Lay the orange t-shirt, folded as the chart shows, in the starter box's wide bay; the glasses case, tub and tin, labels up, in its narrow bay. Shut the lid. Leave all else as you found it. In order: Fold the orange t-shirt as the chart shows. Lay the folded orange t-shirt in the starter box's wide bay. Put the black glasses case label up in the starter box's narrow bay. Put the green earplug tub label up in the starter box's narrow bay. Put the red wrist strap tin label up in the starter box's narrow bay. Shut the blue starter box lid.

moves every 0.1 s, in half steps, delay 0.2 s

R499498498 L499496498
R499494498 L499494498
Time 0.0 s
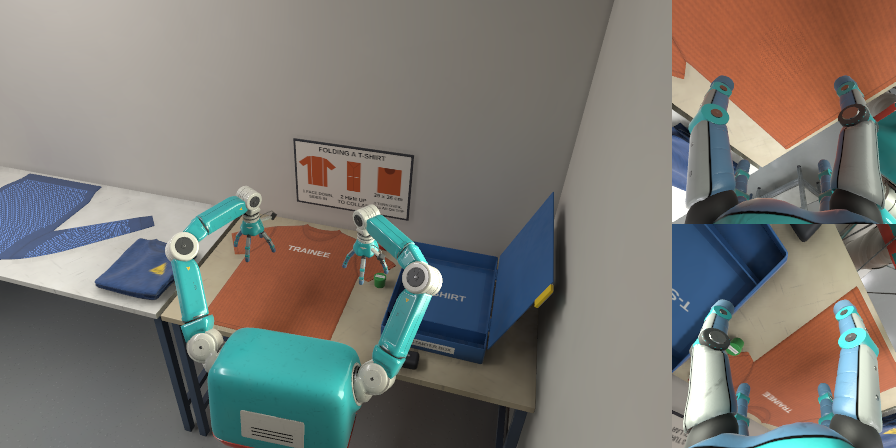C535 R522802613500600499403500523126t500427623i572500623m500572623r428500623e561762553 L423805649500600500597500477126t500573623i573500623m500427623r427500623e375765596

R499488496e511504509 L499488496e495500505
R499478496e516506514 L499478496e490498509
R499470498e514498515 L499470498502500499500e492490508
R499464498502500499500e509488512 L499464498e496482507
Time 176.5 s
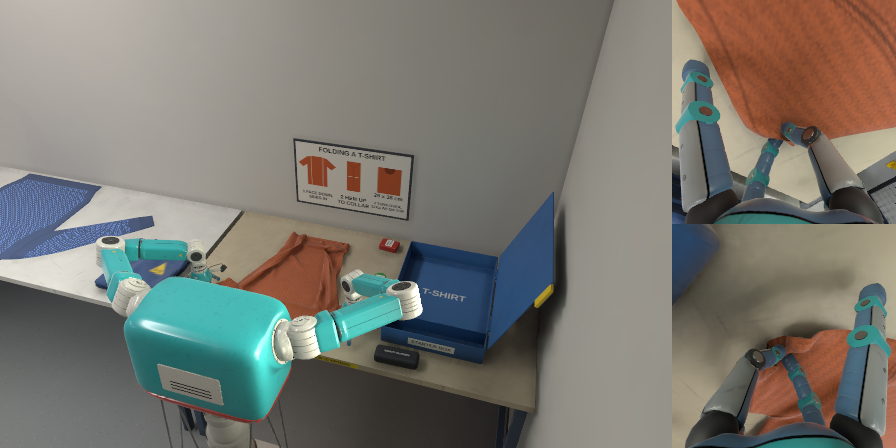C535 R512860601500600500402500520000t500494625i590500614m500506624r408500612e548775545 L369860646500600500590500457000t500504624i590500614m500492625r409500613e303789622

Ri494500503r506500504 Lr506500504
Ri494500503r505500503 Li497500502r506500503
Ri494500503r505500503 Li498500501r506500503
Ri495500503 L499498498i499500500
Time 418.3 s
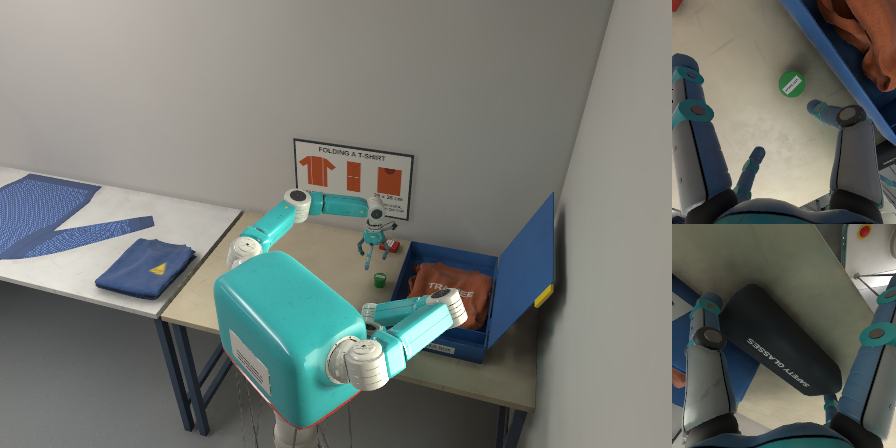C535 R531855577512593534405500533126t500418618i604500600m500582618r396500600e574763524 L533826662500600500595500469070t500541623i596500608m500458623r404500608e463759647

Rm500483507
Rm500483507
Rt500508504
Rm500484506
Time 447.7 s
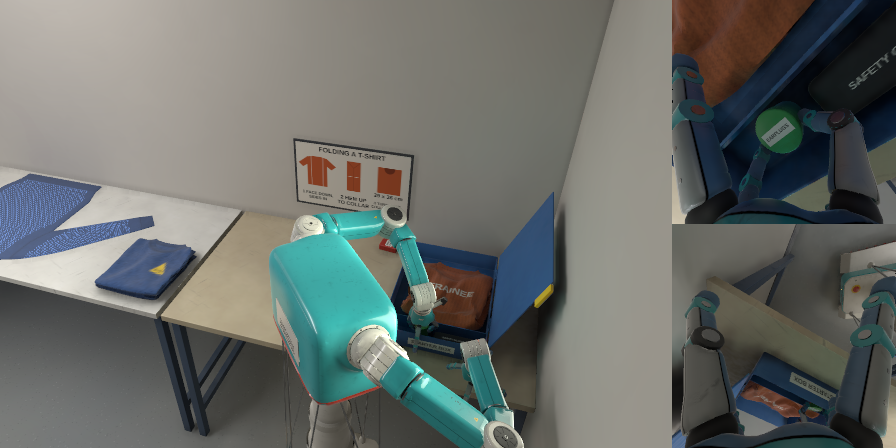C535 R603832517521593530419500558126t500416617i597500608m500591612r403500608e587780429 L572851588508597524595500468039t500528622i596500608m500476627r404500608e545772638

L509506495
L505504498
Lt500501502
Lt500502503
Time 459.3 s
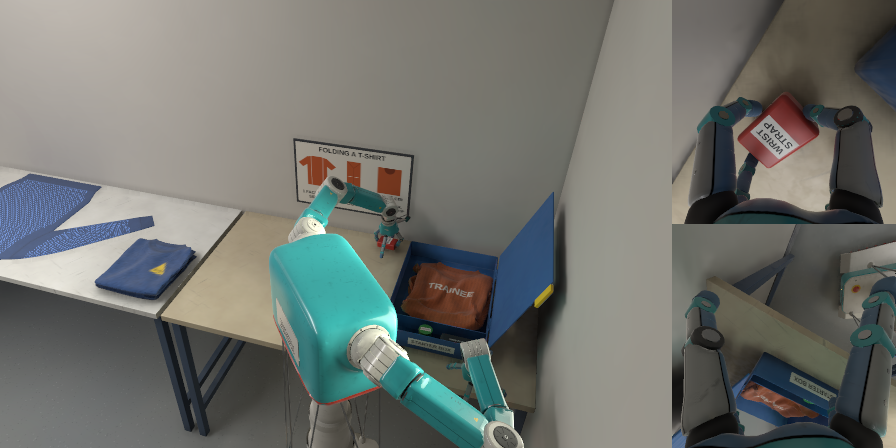C535 R603832517521593530419500558126t500416617i597500608m500591612r403500608e587780429 L554853720508598518591500459075t500535622i540500623m500448624r404500608e493766681

L490460483
L490462478
L486466472
L486468472
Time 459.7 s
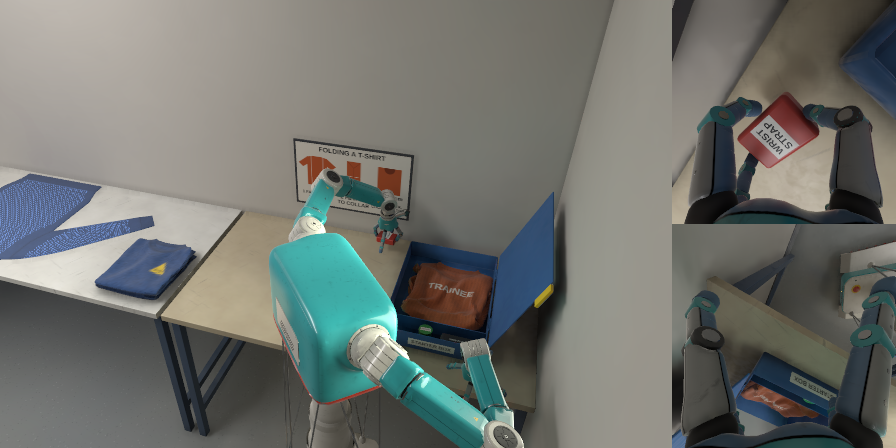C535 R603832517521593530419500558126t500416617i597500608m500591612r403500608e587780429 L552844716508598519591500459075t500535622i540500623m500448624r404500608e488758682

L488476477
L492482483
L495490491
L497496497
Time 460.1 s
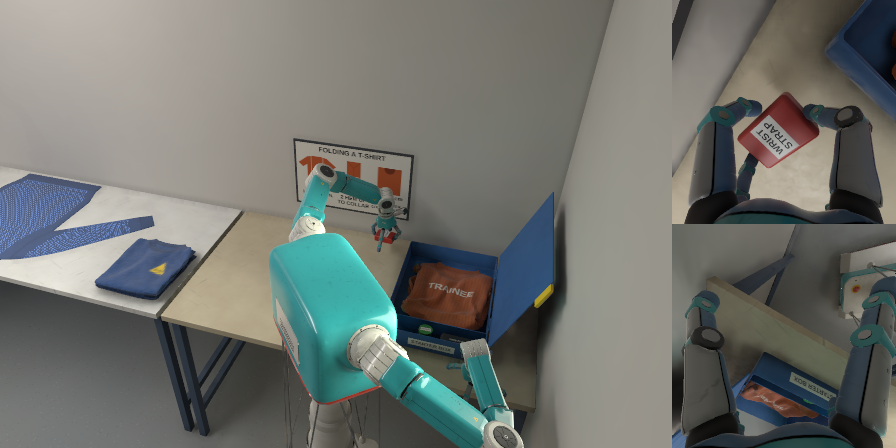C535 R602832517521593530419500558126t500416617i597500608m500591612r403500608e587780429 L550839711508598519591500459075t500535622i540500623m500448624r404500608e484753683

hold
hold
L497494492
L494490482
L492484468
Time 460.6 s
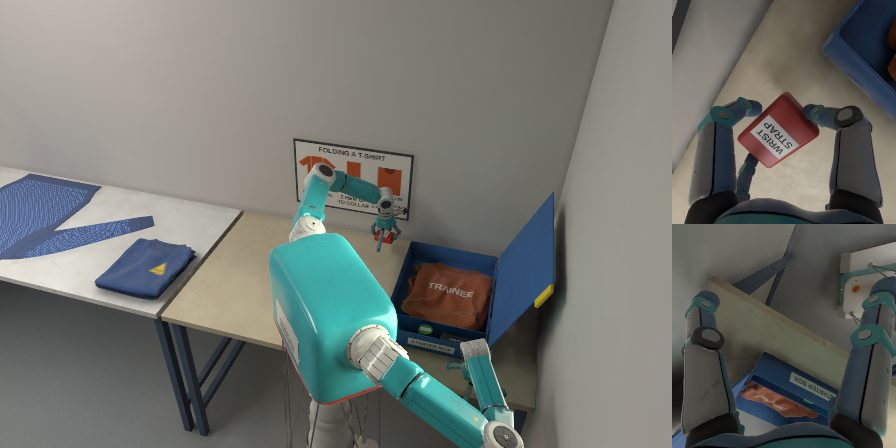C535 R603832517521593530419500558126t500416617i597500608m500591612r403500608e587780429 L550839711508598518591500459075t500535622i540500623m500448624r404500608e483753683

L489480454
L488476441
L488476432
L487478427499498502500
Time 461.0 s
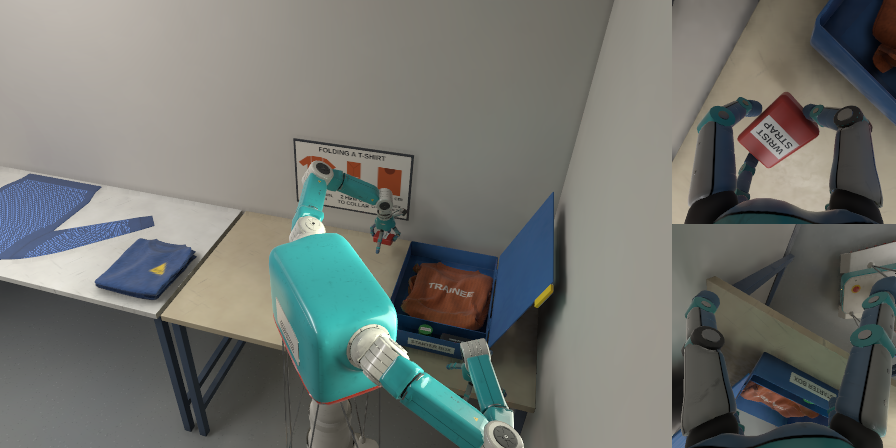C535 R603832517521593530419500558126t500416617i597500608m500591612r403500608e587780429 L548837704508598518591500459075t500535622i540500623m500448624r404500608e480751683

L488482425
L491488424
L493492423500498500500
L496492422500496500500
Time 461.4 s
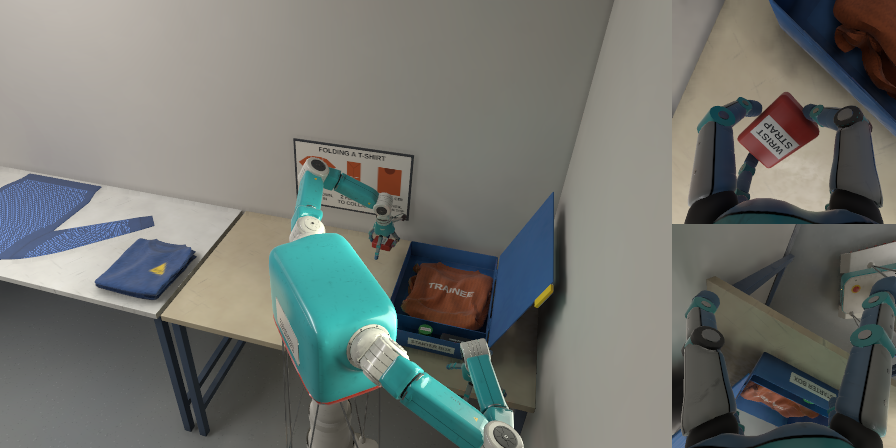C535 R603832517521593530419500558126t500416617i597500608m500591612r403500608e587780429 L546832689508598519592500460074t500535622i540500623m500448624r404500608e477747683

L498492423
L499494421500498500500e529498497
L500494422500496500500
L502494423
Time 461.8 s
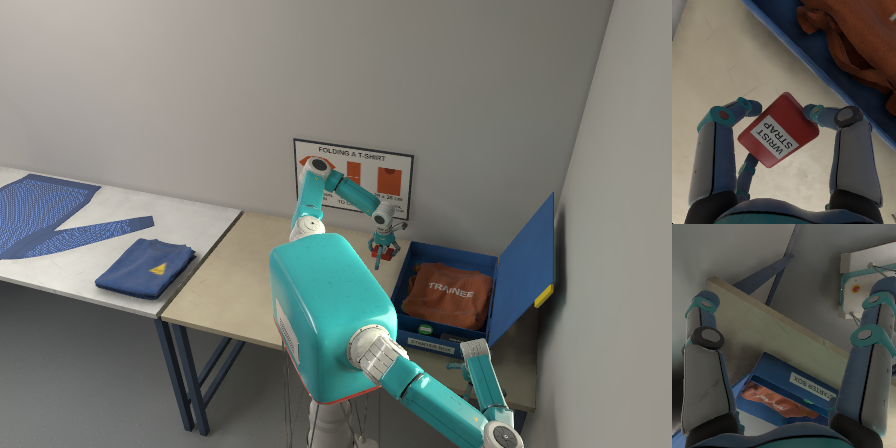C535 R603832517521593530419500558126t500416617i597500608m500591612r403500608e587780429 L545831670508598519592500462074t500535622i540500623m500448624r404500608e481747683

L503494421499498502500
L503494421499498502500
L506496420500496500500
L508496421e563512483
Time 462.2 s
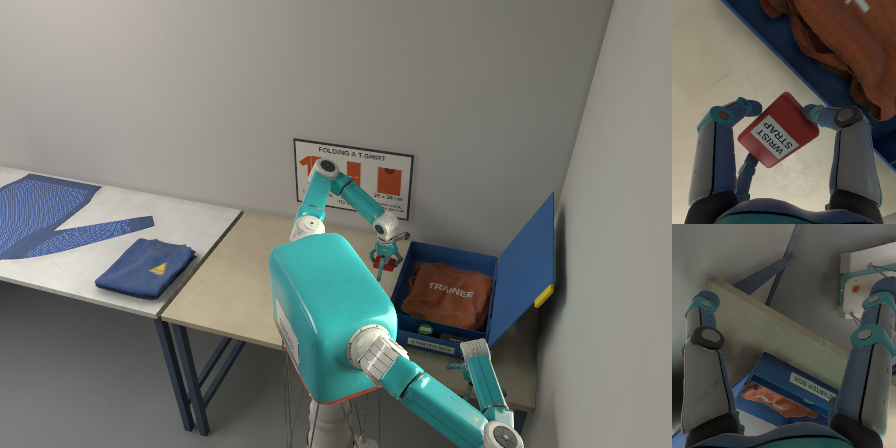C535 R602832517521593530419500558126t500416617i597500608m500591612r403500608e587780429 L546831654507598519593500464074t500535622i540500623m500448624r404500608e488748682

L508496421500498500500e567506481
L507496422500498500500
L509494421500496500500
L509496423
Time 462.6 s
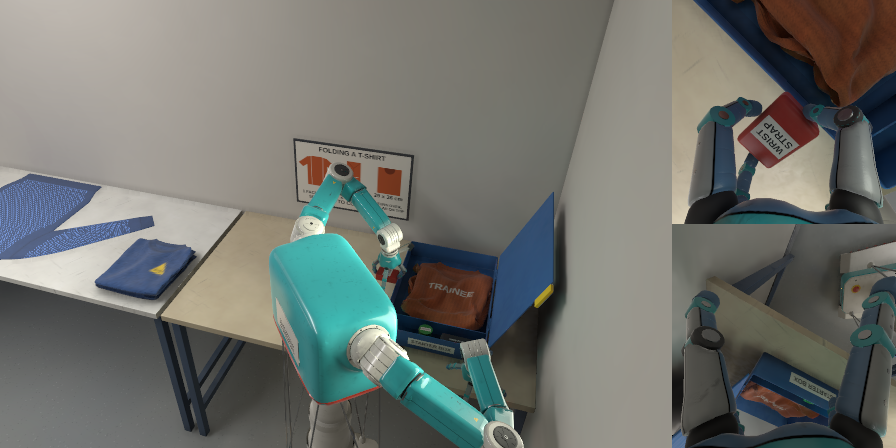C535 R603832517521593530419500558126t500416617i597500608m500591612r403500608e587780429 L548830634507598519594500466074t500535622i540500623m500448624r404500608e505751677

L509498423500498500500
L510498420
L514500417e576512443
L516502416e572516437
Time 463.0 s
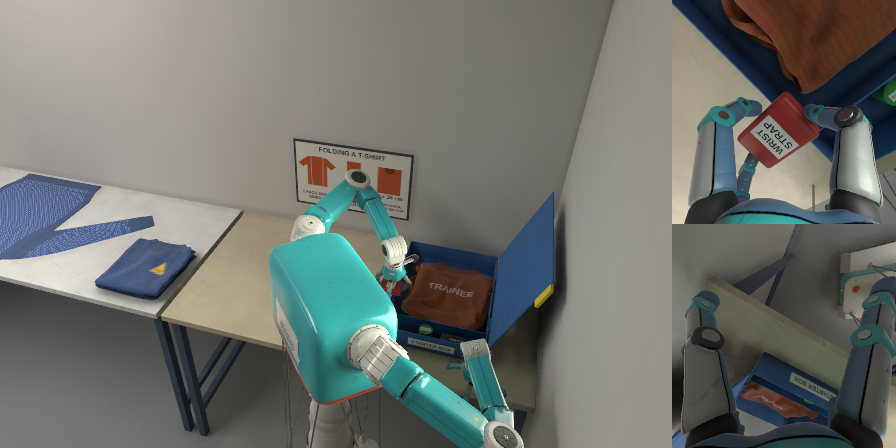C535 R603832517521593530419500558126t500416617i597500608m500591612r403500608e587780429 L550830617506598519595500468074t500535622i540500623m500448624r404500608e521756668

L515506417e566518437
L513508423e558518435
L512512431e547522440
L511512448e532518455
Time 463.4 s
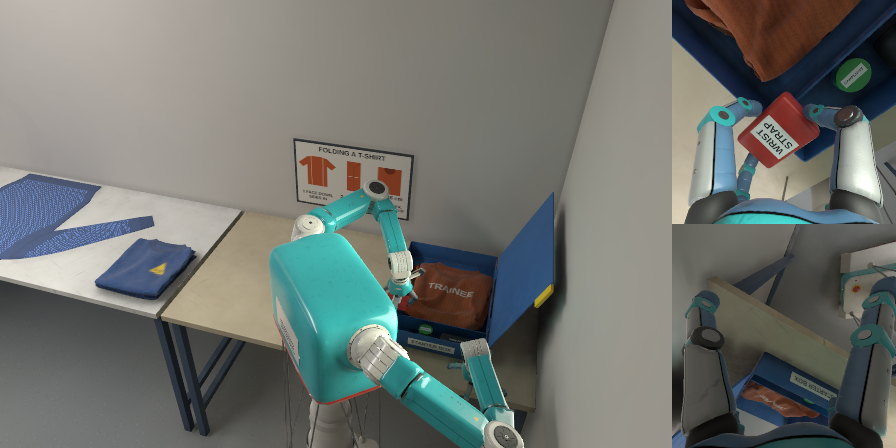C535 R602833517521593530419500558126t500416617i597500608m500591612r403500608e587780429 L554832598506598519595500468074t500535622i540500623m500448624r404500608e536759654

L504518465e520522467
L502518479
L500516489501500498500
L498508495
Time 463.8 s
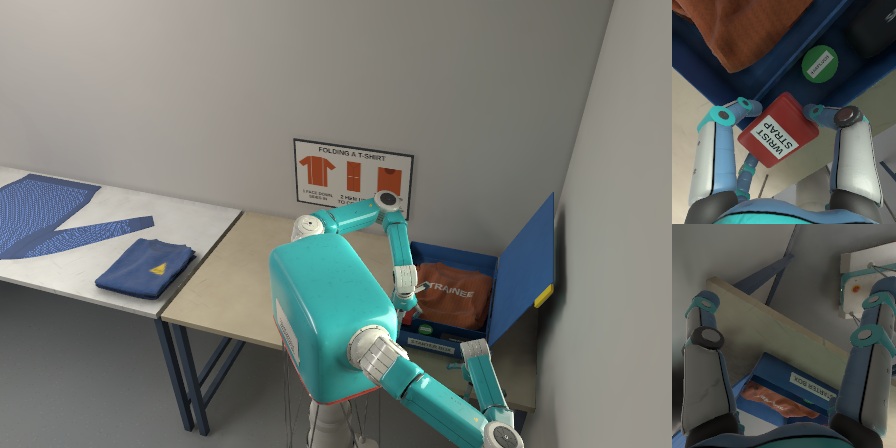C535 R603832517521593530419500558126t500416617i597500608m500591612r403500608e587780429 L556835588506598519595500468074t500535622i540500623m500448625r404500608e541764646

hold
hold
Lt500511501i510500500
Lt500516501i515500500
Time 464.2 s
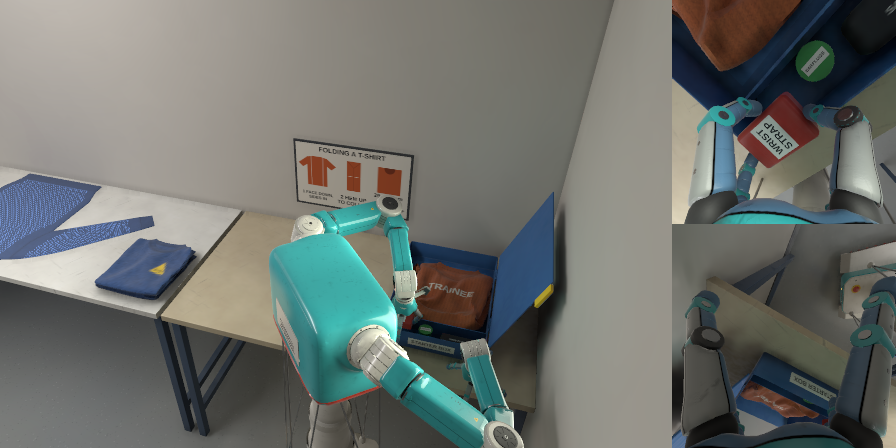C535 R602832517521593530419500558126t500416617i597500608m500591612r403500608e587780429 L556837587507598519595500468074t500535622i540500623m500448625r404500608e542765646

Lt500519500i517500499
L500498500t500507499i517500498
Lt500494500i517500497
Li517500496
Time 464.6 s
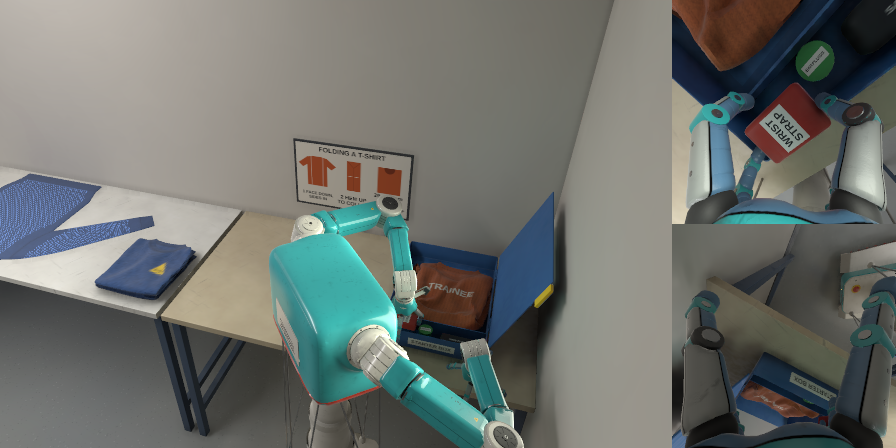C535 R603832517521593530419500558126t500416617i597500608m500591612r403500608e587780429 L556837587507598519595500468078t500556623i554500623m500465624r404500608e542765646

Li517500494m500506499
Lt500493500i515500494m500508498
Lt500494500i512500495m500509498
Li509500497
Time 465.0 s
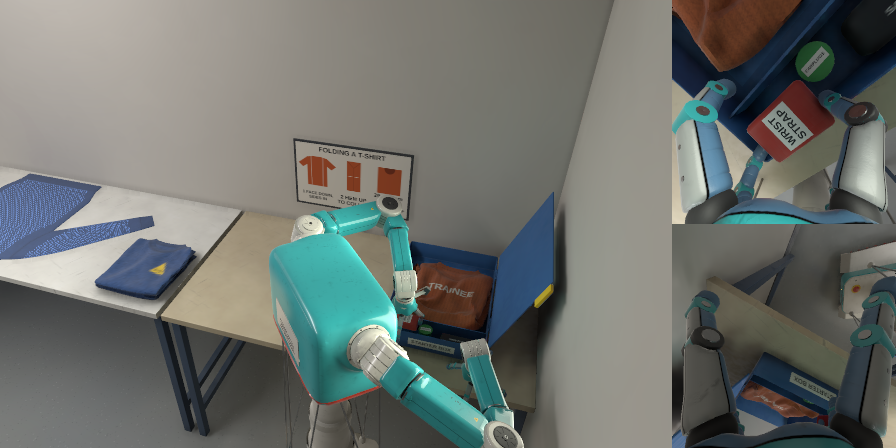C535 R603832517521593530419500558126t500416617i597500608m500591612r403500608e587780429 L556837587507598519595500468076t500554623i574500618m500465624r404500608e542765646

hold
hold
Lt500480500i506500497m500510500
Lt500479500i506500497
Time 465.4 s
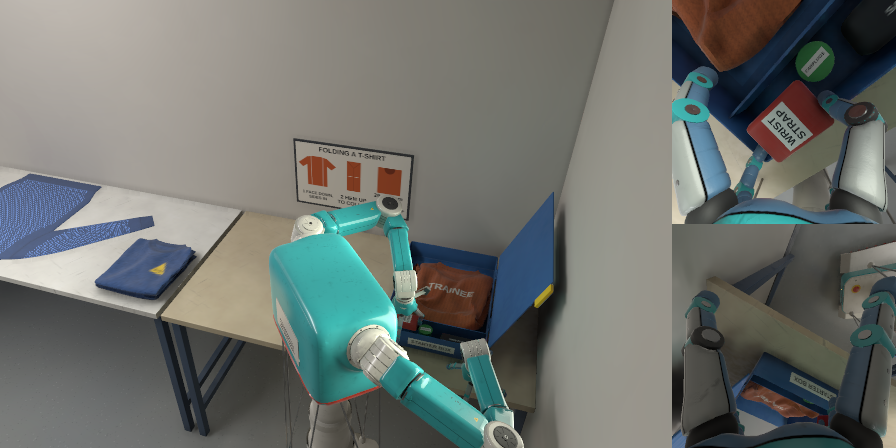C535 R603832517521593530419500558126t500416617i597500608m500591612r403500608e587780429 L556837587507598519595500468076t500554623i585500614m500465624r404500608e542765646

Lt500481500i506500497m500512500
Lt500488499i506500497m500519497
Lt500490499i505500496m500522496
Lt500491499i505500496
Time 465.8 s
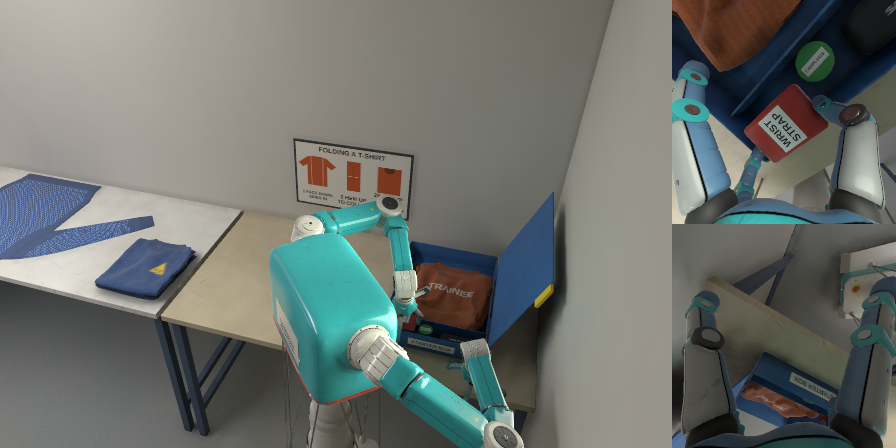C535 R603832517521593530419500558126t500416617i597500608m500591612r403500608e587780429 L556837587507598519595500468075t500546624i591500611m500458627r404500608e542765646

hold
hold
hold
L497500501
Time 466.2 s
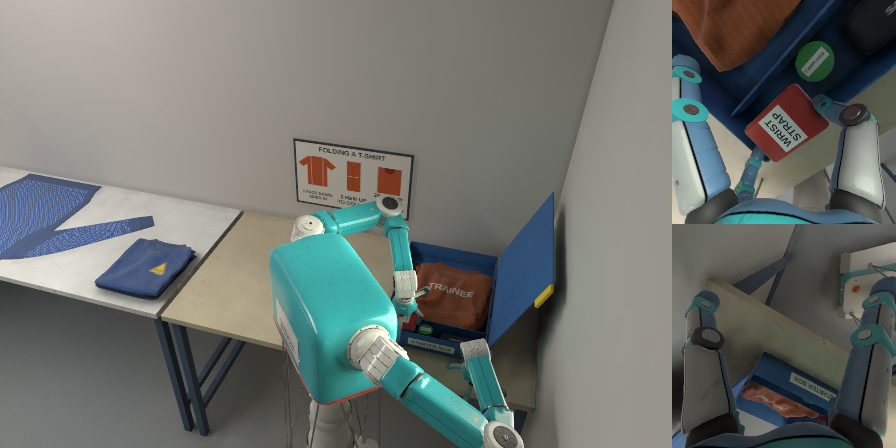C535 R603832517521593530419500558126t500416617i597500608m500591612r403500608e587780429 L556837587507598519595500468075t500548624i596500608m500460627r404500608e542765646

L497504501
L497510503
L498516506
L498522506
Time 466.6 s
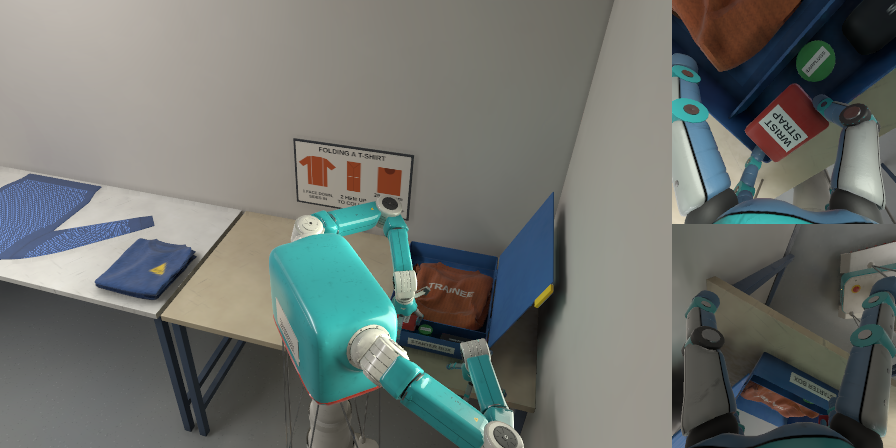C535 R603832517521593530419500558126t500416617i597500608m500591612r403500608e587780429 L556838587507598519595500468075t500548624i596500608m500460627r404500608e541766646

L497524503
L496524498
L498526499
L498526499
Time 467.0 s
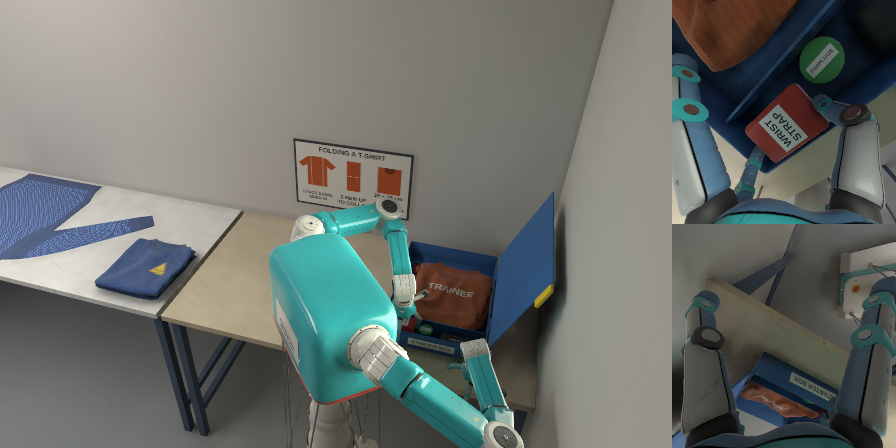C535 R603832517521593530419500558126t500416617i597500608m500591612r403500608e587780429 L556844588507598519595500468075t500548624i596500608m500460627r404500608e541769646

L498524499
L498524499
L498524499
L500522500
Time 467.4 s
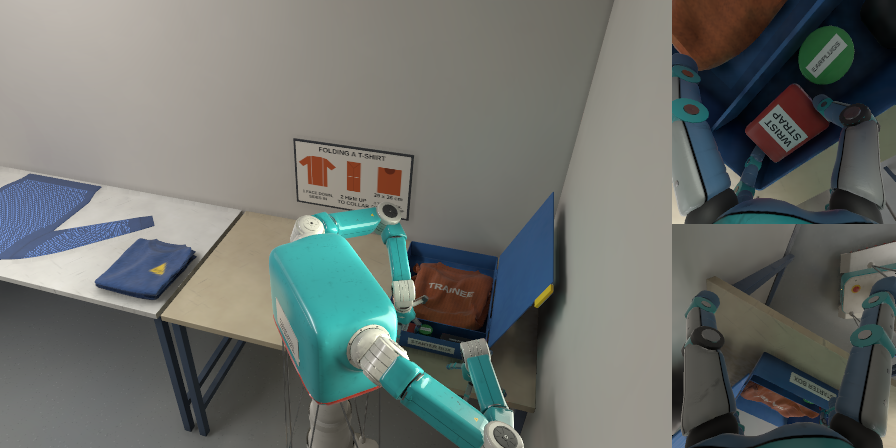C535 R603832517521593530419500558126t500416617i597500608m500591612r403500608e587780429 L556849588507598519595500468075t500548624i596500608m500460627r404500608e541772645

L500520500
L498514499
L498508499
hold
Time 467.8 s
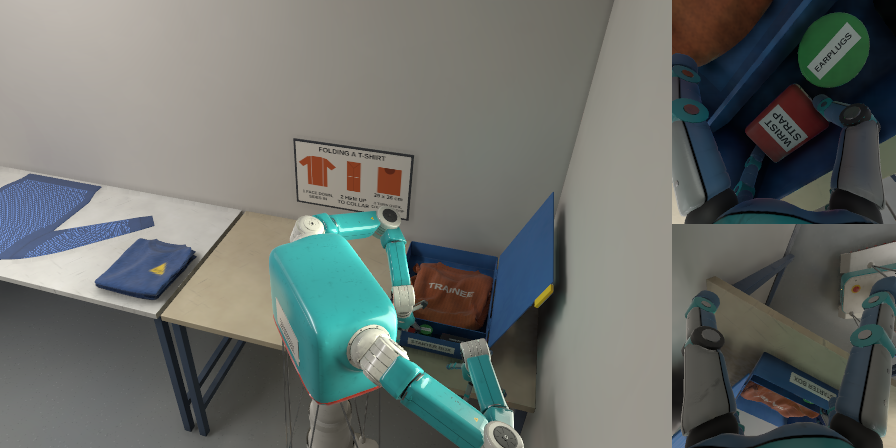C535 R603832517521593530419500558126t500416617i597500608m500591612r403500608e587780429 L556855588507598519595500468075t500548624i596500608m500460627r404500608e540777644

hold
Lt500506500m500497500
Lt500511499m500486499
Lt500514499m500483499
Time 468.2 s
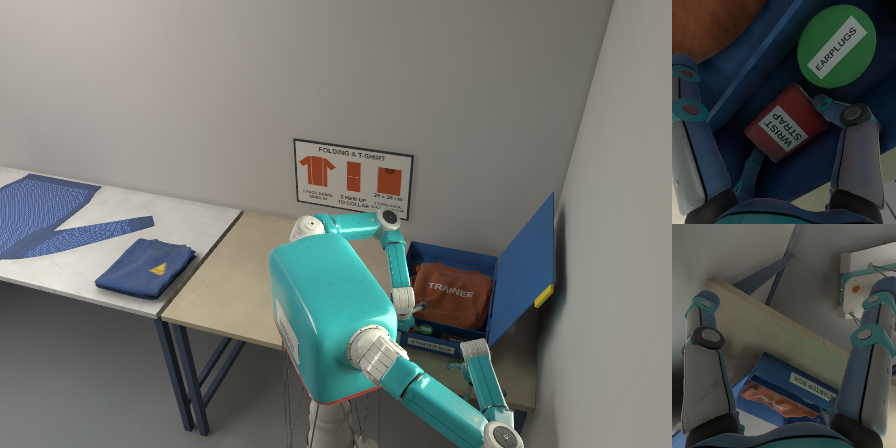C535 R603832517521593530419500558126t500416617i597500608m500591612r403500608e587780429 L556856588507598519595500468075t500549624i596500608m500460627r404500608e540777644

Lt500506499m500486498
Lt500497500m500499498
Lt500493500
Lm500505499
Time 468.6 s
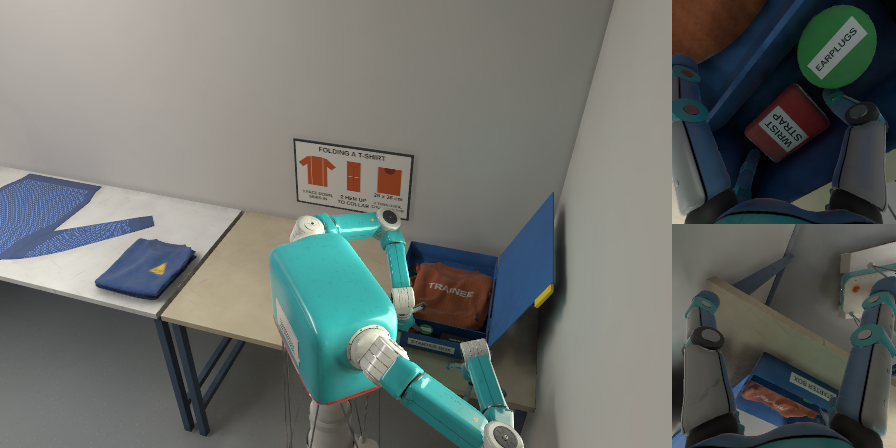C535 R603832517521593530419500558126t500416617i597500608m500591612r403500608e587780429 L556856588507598519595500468102t500560623i596500608m500446626r404500608e540777644

Lt500497500m500505498
Lm500503499
Lm500501499
hold
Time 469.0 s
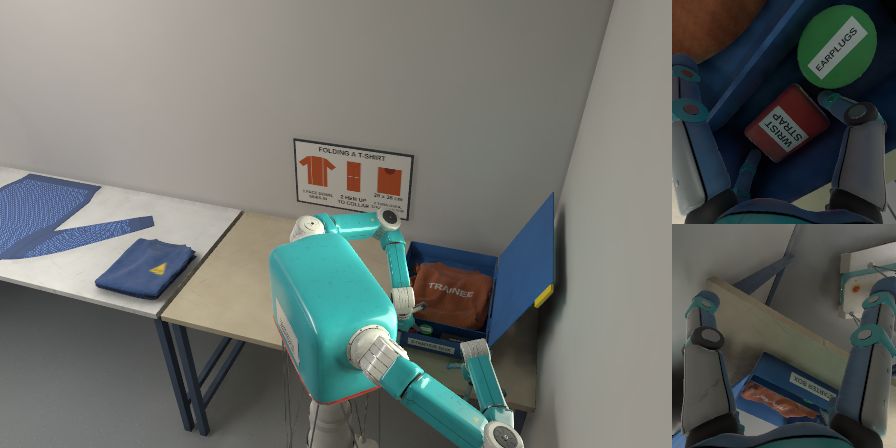C535 R603832517521593530419500558126t500416617i597500608m500591612r403500608e587780429 L556856588507598519595500468089t500554623i596500608m500452624r404500608e540777644

hold
L498490499
L498482499
L498468499
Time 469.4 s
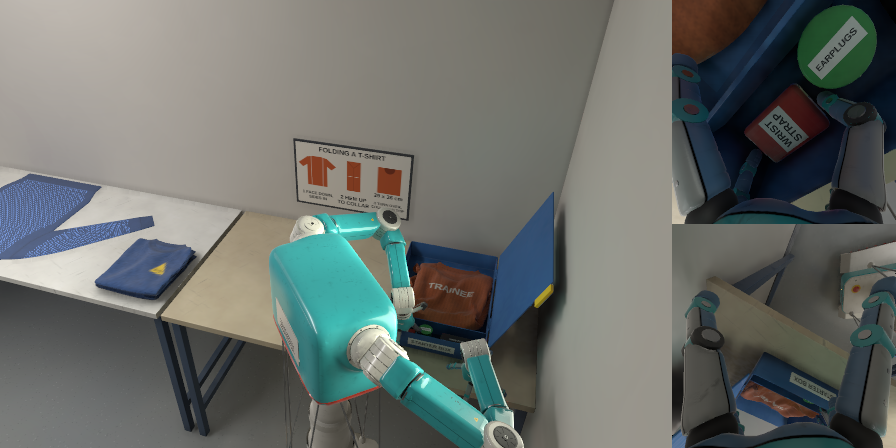C535 R603832517521593530419500558126t500416617i597500608m500591612r403500608e587780429 L556856588507598519595500468088t500553623i596500608m500453623r404500608e540777644

L497456501
L499442502
L498432499
L497432501
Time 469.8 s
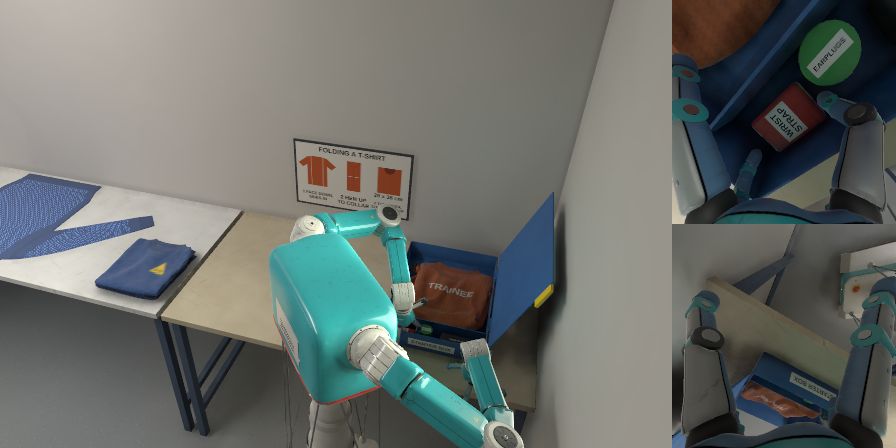C535 R603832517521593530419500558126t500416617i597500608m500591612r403500608e587780429 L555849588507598519595500468088t500553623i596500608m500452623r404500608e540771646

L498438506
L497448523e489460521
L494460541e476464536
L490470561e460468555
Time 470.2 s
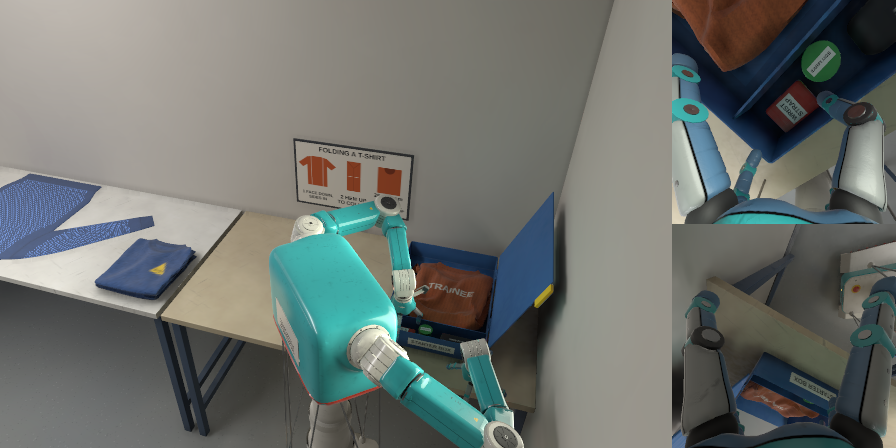C535 R603832517521593530419500558126t500416617i597500608m500591612r403500608e587780429 L555835590507598519595499468088t500553623i596500608m500452623r404500608e539762649

L487478573
L486486574
L487492571499500502500
L487496566
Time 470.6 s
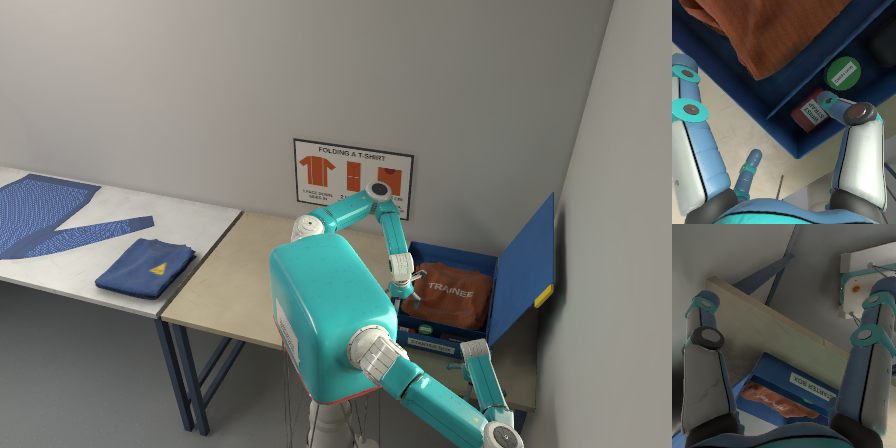C535 R602832517521593530419500558126t500416617i597500608m500591612r403500608e587780429 L554829602507598519595499468088t500553623i596500608m500452623r404500608e532757659

L487496566
L485496565
L483498565
L483498565
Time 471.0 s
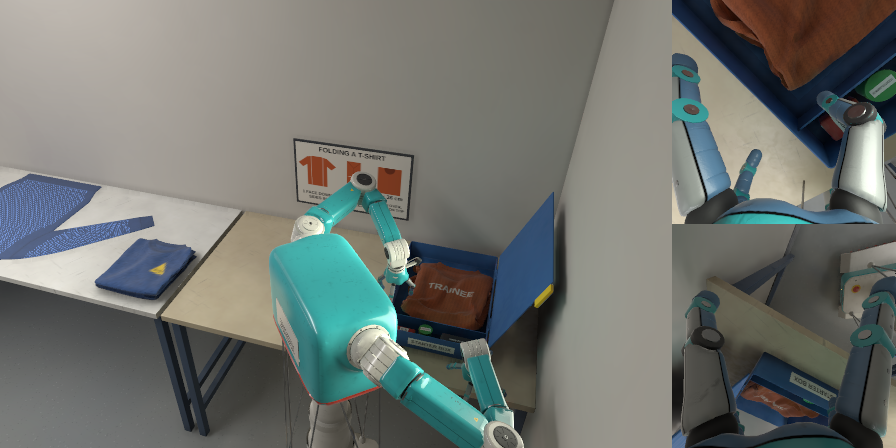C535 R603832517521593530419500558126t500416617i597500608m500591612r403500608e587780429 L551828619506598519595500468088t500553623i596500608m500452623r404500608e515754672

L485498565
L483498565e437480525
L484498563
L486496555
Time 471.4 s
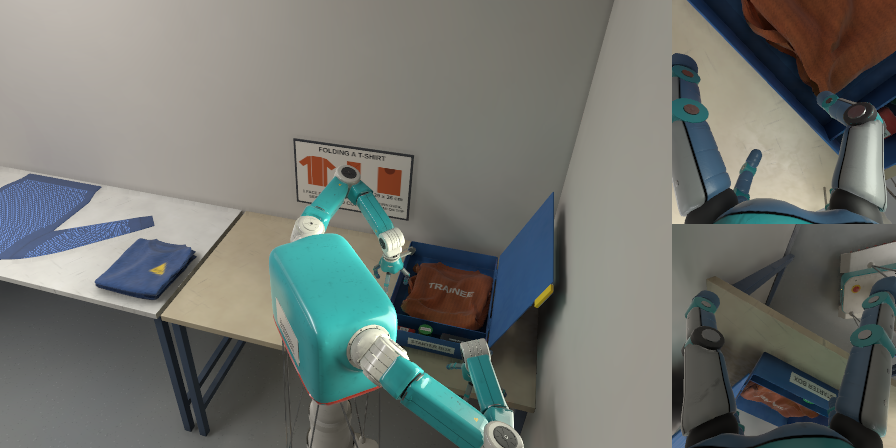C535 R603832517521593530419500558126t500416617i597500608m500591612r403500608e587780429 L548829632506598519595500468088t500553623i596500608m500452623r404500608e505752677

L485498546
L490498533
L494498519
L496498509
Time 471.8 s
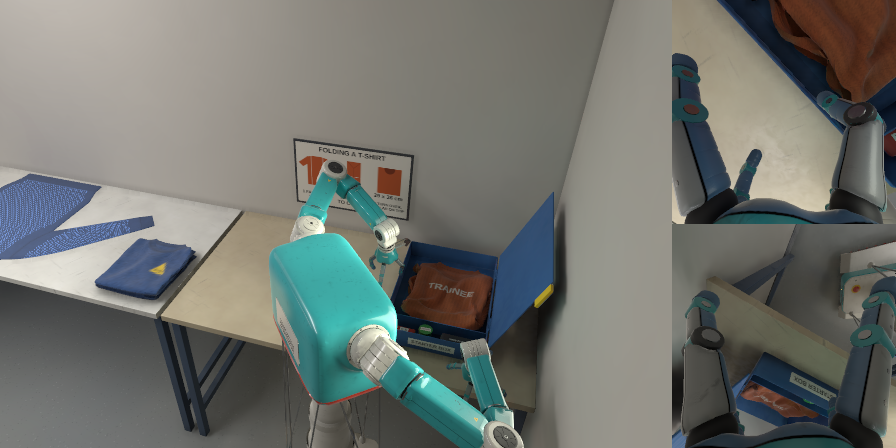C535 R602832517521593530419500558126t500416617i597500608m500591612r403500608e587780429 L544829645506598519595500468088t500553623i596500608m500452623r404500608e492749681

hold
hold
hold
B496500503
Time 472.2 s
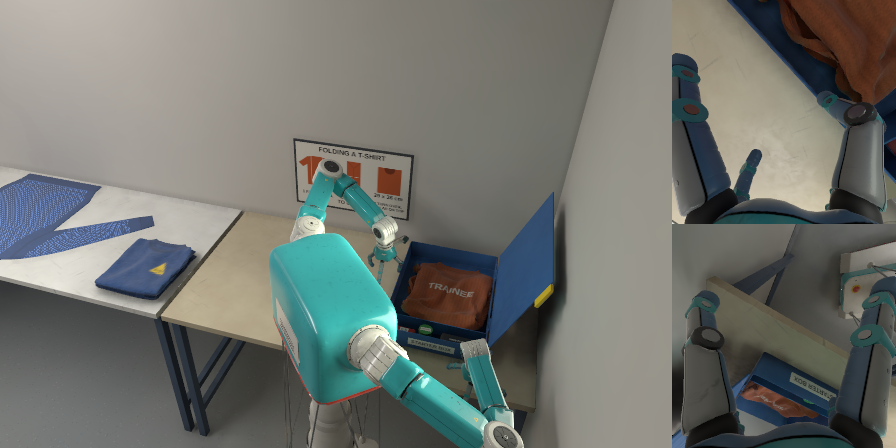C535 R602832517521593530419500558126t500416617i597500608m500591612r403500608e587780429 L544829647506598519595500468088t500553623i596500608m500452623r404500608e490748681

B486500511
B472499523
B460499534
R492494498 B451500541
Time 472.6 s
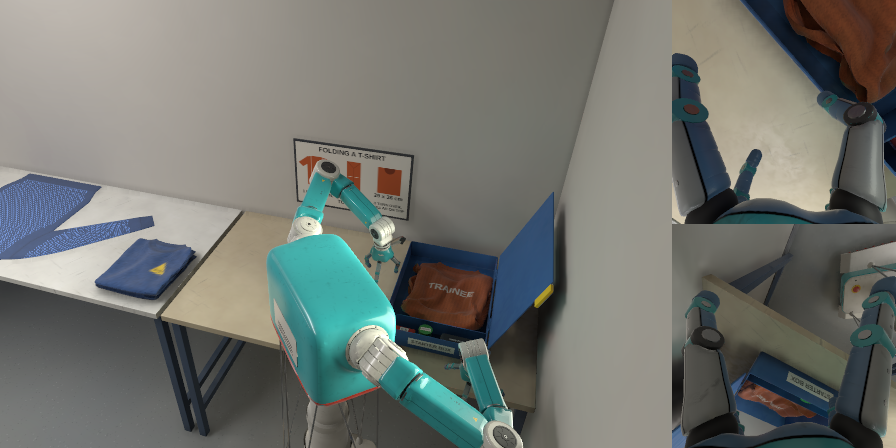C535 R600833518520593530418499557126t500416617i597500608m500591612r403500608e586780429 L539829647505598519595501470088t500553623i596500608m500452623r404500608e486748680

L498496499 B445500549
L499498502498498499500 B444501554
R500498500 B448501554
L500498500500500500500 B455502552
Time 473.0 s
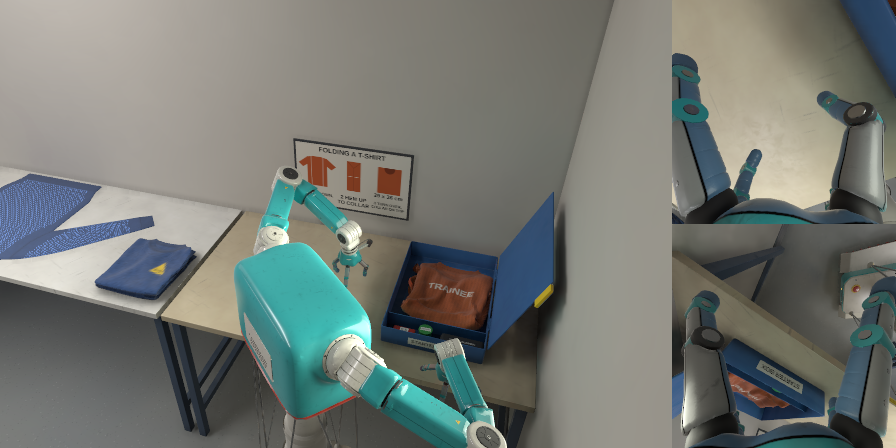C535 R578832518517593532412500547126t500416617i597500608m500591612r403500608e575780428 L503829639504598519598500481088t500553623i596500608m500452623r404500608e445748665

B466503545
B481503537
hold
L505502503
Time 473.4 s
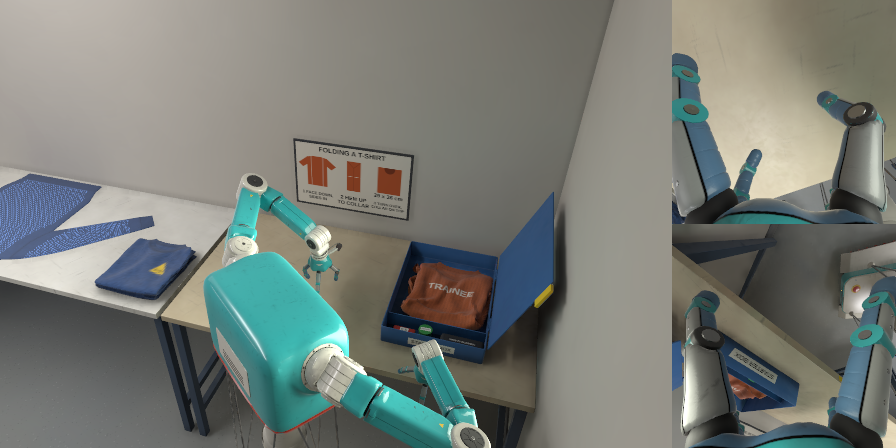C535 R566832519514593534408500539126t500416617i597500608m500591612r403500608e571780430 L480828633502598520599500490088t500553623i596500608m500452623r404500608e421748655

R502500497 L504498498
hold
hold
hold
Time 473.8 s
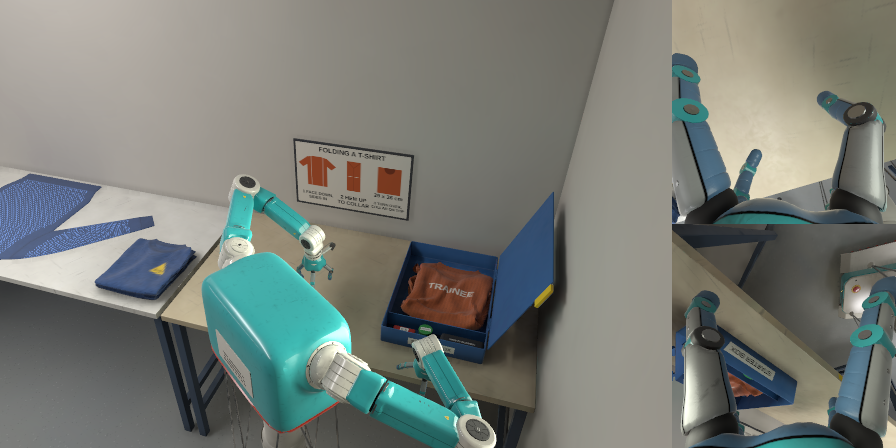C535 R566832522513593534407500537126t500416617i597500608m500591612r403500608e573780433 L478829634502598520600500492088t500553623i596500608m500452623r404500608e417748654

hold
hold
R497496498
hold
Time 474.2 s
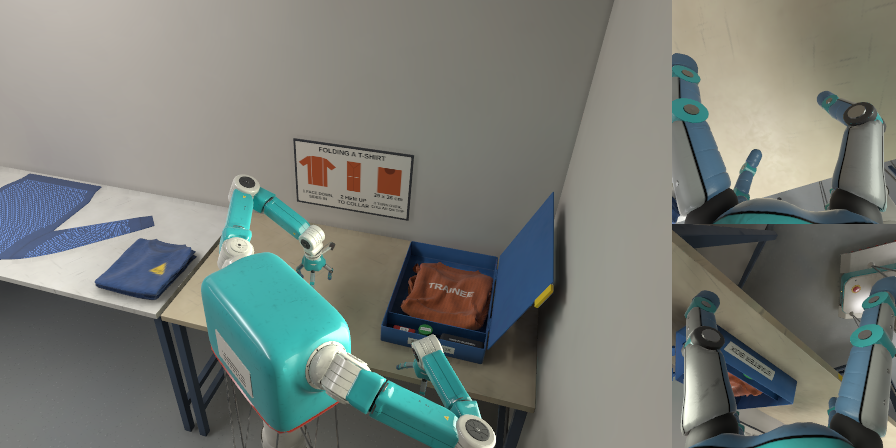C535 R566832522513593534407500537126t500416617i597500608m500591612r403500608e573780433 L478829634501598520600500492088t500553623i596500608m500452623r404500608e417748654

R500498500t500499500i503500497m500489507r497500497 B500500500
Rt500511506m500484509
Rt500507504m500483509
Rt500520509i501500499m500483507r499500499
